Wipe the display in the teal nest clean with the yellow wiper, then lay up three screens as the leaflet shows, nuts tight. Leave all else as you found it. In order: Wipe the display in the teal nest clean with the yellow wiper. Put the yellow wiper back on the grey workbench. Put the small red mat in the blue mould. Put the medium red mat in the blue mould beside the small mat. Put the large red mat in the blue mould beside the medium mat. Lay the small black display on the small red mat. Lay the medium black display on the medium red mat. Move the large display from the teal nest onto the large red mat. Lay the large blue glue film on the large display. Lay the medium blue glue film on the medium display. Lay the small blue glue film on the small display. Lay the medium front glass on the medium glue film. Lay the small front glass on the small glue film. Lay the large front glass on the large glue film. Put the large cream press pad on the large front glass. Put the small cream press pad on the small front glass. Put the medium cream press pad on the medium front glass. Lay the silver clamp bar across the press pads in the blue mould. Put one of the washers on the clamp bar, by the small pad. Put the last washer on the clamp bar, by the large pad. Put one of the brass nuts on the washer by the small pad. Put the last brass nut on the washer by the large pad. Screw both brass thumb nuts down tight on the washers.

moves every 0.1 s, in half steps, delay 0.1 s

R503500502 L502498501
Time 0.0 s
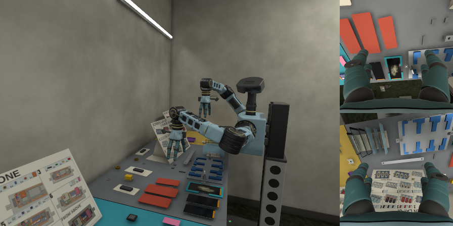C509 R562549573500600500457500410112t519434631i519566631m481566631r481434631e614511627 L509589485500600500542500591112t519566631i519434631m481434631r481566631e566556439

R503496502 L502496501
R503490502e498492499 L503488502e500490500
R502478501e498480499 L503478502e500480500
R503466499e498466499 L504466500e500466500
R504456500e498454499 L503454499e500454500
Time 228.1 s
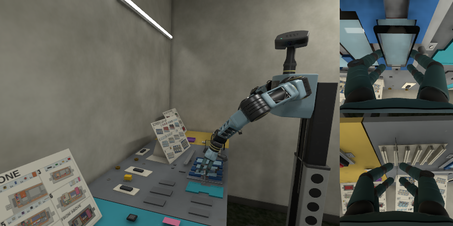C509 R610603614446583515469496405012t519486630i519514631m481514631r481486631e688512645 L551620504465593512468500405052t519534631i519466631m481467631r481533631e588521440

R499528490e469512498 L501510498
R499544490 L501512498
R500552493 L501512498
R502550497 L503506499
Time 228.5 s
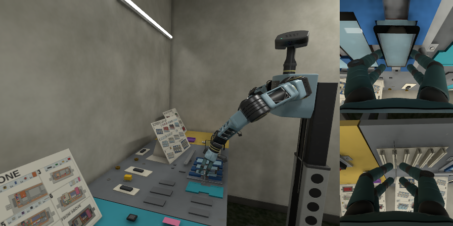C509 R610608613446583515469496405012t519486630i519514631m481514631r481486631e683514645 L551621504465593512468500405052t519534631i519466631m481467631r481533631e588522440

R502540497t500503500i500496500m500495500r500504500 L503502502
R504526498 L502500501
Rt500503500i500496500m500495500r500504500
Rt500503500i500496500m500495500r500504500 L498500499
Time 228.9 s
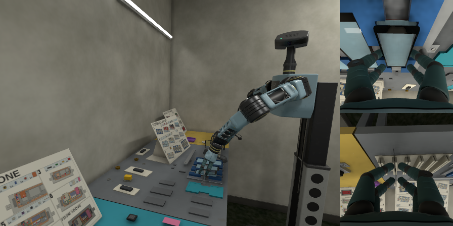C509 R610614613446583515469496405005t519489630i519510631m481509631r481490631e681517644 L551622504465593512468500405052t519534631i519466631m481467631r481533631e588523441

Rt500503500i500496500m500495500r500504500
Rt500503500i500496500r500504500
R501498498t500499500i500499500m500499499r500501500
Rt500502499i500496498m500494497r500505498
Rt500506497i500491495m500489494r500509495
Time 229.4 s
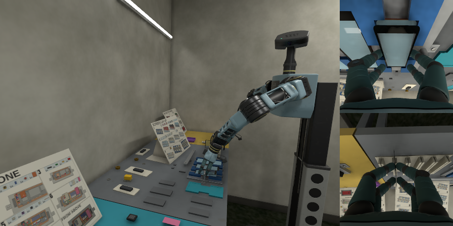C509 R610614613446583515469496405000t519491630i519506630m481506631r481493631e681517644 L550622504465593512468500405052t519534631i519466631m481467631r481533631e588523441

Rt500508497i500489495m500487494r500512494
Ri500491495
hold
Rm500488494
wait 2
R501484498 Lt500499500i500501500
R501466498 Lt500501500i500501500
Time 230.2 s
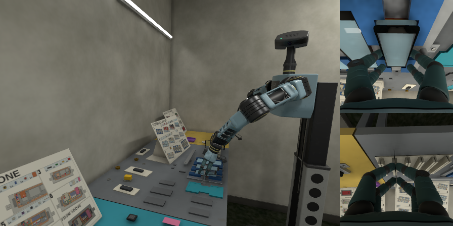C509 R610613613446583515469497405000t519492630i519505629m481506631r481493630e681517644 L550622504465593512468500405052t519534631i519466631m481467631r481533631e588523441

R501438498 Lt500502500i500498500m500498500r500502500
R503418499 Lt500504500i500496500m500496500r500504500
R501402498
R501400498 Li500498500m500496500r500503500
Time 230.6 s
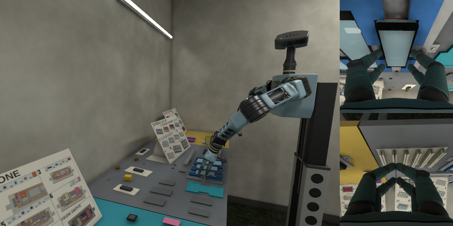C509 R610600613446583515469496405000t519492630i519505630m481506631r481493630e687512645 L550622504465593512468500405059t519538631i519463631m481464631r481536631e588523441

R503416499 Lr500502500
R501438498
R503464499
hold
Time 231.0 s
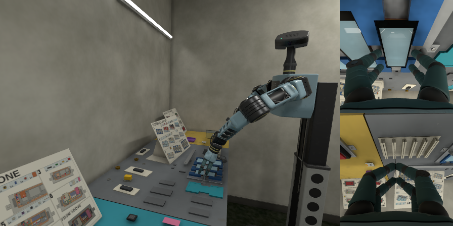C509 R610591613446583515469496405000t519492630i519505630m481506631r481493630e692508646 L550622504465593512468500405059t519538631i519462631m481463631r481537631e588523441

hold
R501498498
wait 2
R494498490496502502500 L501484498502500501500t500511500i500488500m500488500r500512500
R486498476491502504500 L501464498503500499500e497478489
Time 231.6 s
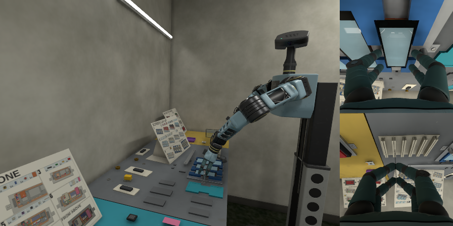C509 R610590613446583515469496405000t519492630i519505630m481506631r481493630e693508646 L550622504465593512468500405060t519538631i519462631m481462631r481538631e588522440

R468498451480500507500 L501428498511504497500t500509500e501458466
R455500427471500511500 L499398497520508493500t500508500e510442443
R443500408461500514500 L500380504529512489500t500506500e520438431
R435502397456500516500 L502376520535514488500t500502500e523442437
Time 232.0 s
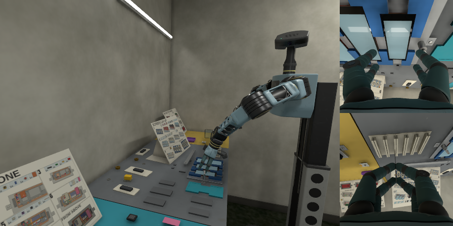C509 R603590603442581503469482407000t519492630i519505630m481506631r481493630e686510646 L550608505468592521465509407083t519550632i519451631m481451631r481549631e589514433

R431502392453500516500 L506394552539516486500t500500499e511456465
R431506389451498515500i500492496r500512494e426536487 L511418588540516487500e494474499
R431508389450498517500e428544481 L517444617541518485500t500499500
R430508391450498517500 L519460634541518485500
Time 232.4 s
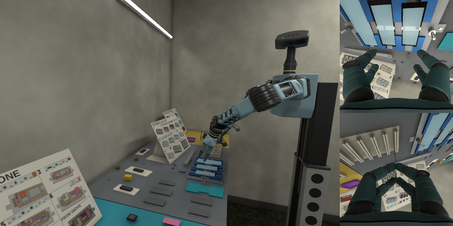C509 R593591587436576486471459414000t519493630i519505630m481506631r481493630e674516644 L551594514476589540460528413083t519550631i519451631m481451631r481549631e589509430

R432510390452500518500 L519470641541518485500
R435510394453500516500 L521474642540516487500
R441508403459500515500 L521478631539514488500
R451506418464500514500 L518480615534512490500
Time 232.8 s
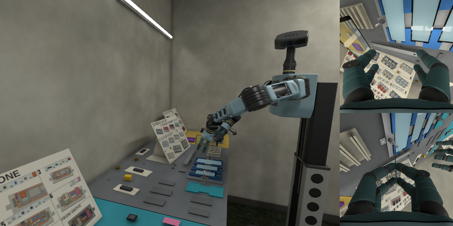C509 R580593568430562466476433429000t519493630i519505630m481506631r481493630e665526638 L555589539489578562455552427083t519549631i519451631m481451631r481549631e585513440

R464504439473500510500 L514484587527510493500
R476504458482500508500 L510486562519506495500
R488502477 L507492535
R497500489494500503500
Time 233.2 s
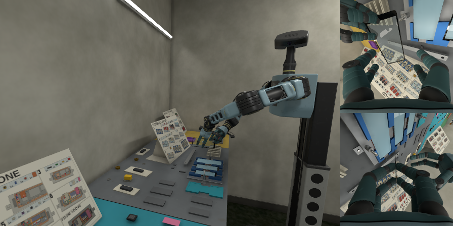C509 R575594559427554458479424438000t519493630i519505630m481506631r481493630e663533634 L556587551495570571454562436083t519549631i519451631m481451631r481549631e584518446

hold
hold
hold
hold
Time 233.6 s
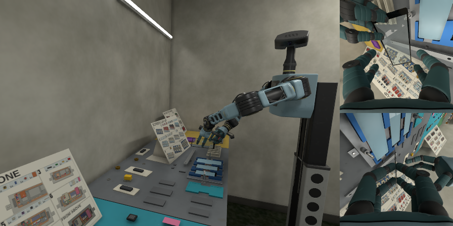C509 R575594559427553457480423439000t519493630i519505630m481506631r481493630e663534634 L556587552495570572454562437083t519549631i519451631m481451631r481549631e584518447

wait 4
L499508509503502499500
L495518520504502498500
L492532533506502494500
L493540540508502495500
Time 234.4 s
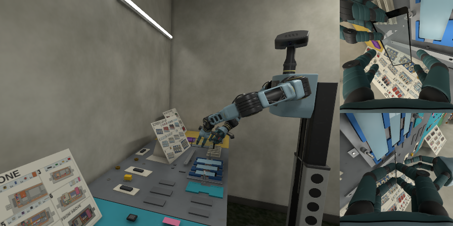C509 R575594559427553457480423439000t519493630i519505630m481506631r481493630e663534634 L556589554496569573454563438083t519549631i519451631m481451631r481549631e584521449

L498538536
L503532527
L504518516
L505508508500500500500
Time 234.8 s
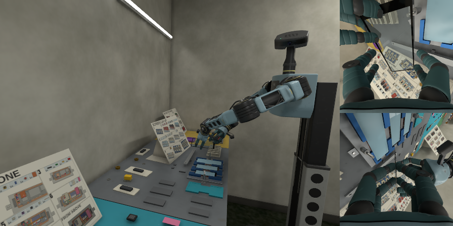C509 R575594559427553457480423439000t519493630i519505630m481506631r481493630e663534634 L555595560499567575455566440083t519549631i519451631m481451631r481549631e585527455

hold
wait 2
Ri500492497 Lt500496500i500504500m500505500r500495500
hold
Lt500496500i500504500m500505500
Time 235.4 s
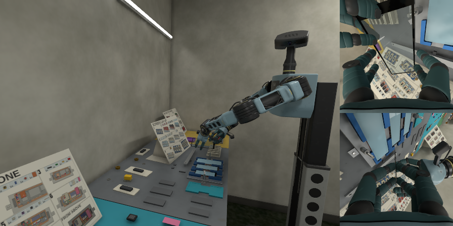C509 R575594559427553457480423439000t519493630i519505630m481506631r481493630e663534634 L555595560499567574455566440079t519547631i519452631m481453631r481547631e585527455

Lt500496500i500504500m500505500r500496500
Lt500496500i500504500
Lt500499500i500502500
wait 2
Lt500498500i500502500m500502500r500498500
hold
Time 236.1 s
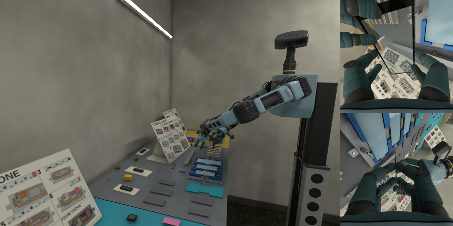C509 R575594559427553457480423439000t519493630i519505630m481506631r481493630e663534634 L555595560499567574455566440072t519544631i519456631m481460631r481541631e585527455

Lm500501500
Li500503500
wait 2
Rt500503499i500496498m500494497r500507497
Rt500501500i500501500m500499500r500499500
Rt500498500i500502500m500502500r500498500
Rt500496500i500504500m500504500r500496500
Rt500496500
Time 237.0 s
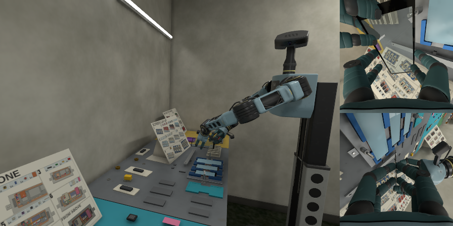C509 R575594559427553457480423439002t519490630i519508630m481508631r481491631e663534634 L555595560499567574455566440072t519544631i519456631m481460631r481541631e585527455

Rt500498500i500504500m500504500r500497500
Rt500498500i500504500m500504500r500497500
Rm500504500
hold
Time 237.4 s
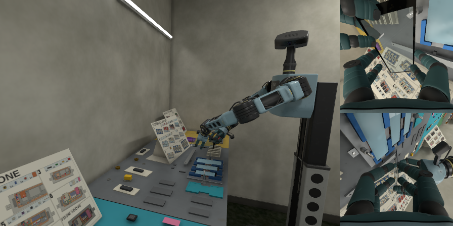C509 R575594559427553457480423439009t519487630i519512630m481512631r481487631e663534634 L555595560499567574455566440072t519544631i519456631m481460631r481541631e585527455

hold
Rt500499501i500501501r500499501
hold
hold
